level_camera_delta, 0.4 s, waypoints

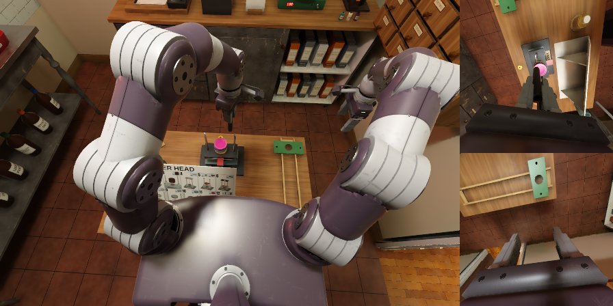R 428 622 454, 0 100 0, 6 0 100, 67. L -2 570 434, 0 100 0, -45 0 -89, 17. Base. Head 3 63. Camera 934, 0 89 45, 100 0 0

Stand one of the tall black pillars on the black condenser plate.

R499500500 L506506500500498499483 B500500500 E500500
